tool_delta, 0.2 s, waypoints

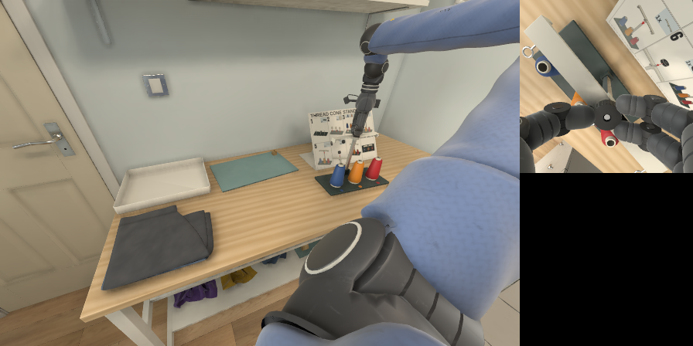R 428 321 792, 0 100 0, 42 0 91, 19, tips 0 -23 158, 15 19 160, -15 19 160. Base. Head -52 33. Camera 1325, 0 55 83, 100 0 0

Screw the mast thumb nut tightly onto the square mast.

R500500500500500535485t500505497i500496498m500495498 B500500500 E501500
